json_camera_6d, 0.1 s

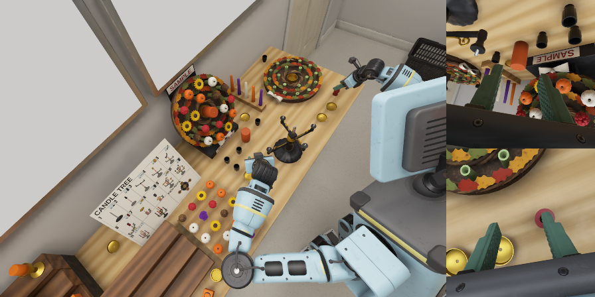R 629 -343 1244, -26 8 96, 74 -62 25, 52. L 142 42 992, 0 -20 98, -99 15 3, 45. Base. Camera 1113, -11 -46 -88
{"right": {"position": [0.629, -0.343, 1.244], "rotation": [-0.621, -0.778, -0.099, 0.740, -0.623, 0.253], "gripper": 0.052}, "left": {"position": [0.142, 0.042, 0.992], "rotation": [0.157, 0.967, 0.202, -0.988, 0.153, 0.035], "gripper": 0.045}, "base": [0.000, 0.000, 0.000]}

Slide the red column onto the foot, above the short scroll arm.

{"right": {"position": [0.644, -0.358, 1.266], "rotation": [-0.569, -0.819, -0.073, 0.794, -0.570, 0.213], "gripper": 0.053}, "left": {"position": [0.142, 0.042, 0.992], "rotation": [0.157, 0.967, 0.202, -0.988, 0.153, 0.035], "gripper": 0.045}, "base": [0.000, 0.000, 0.000]}
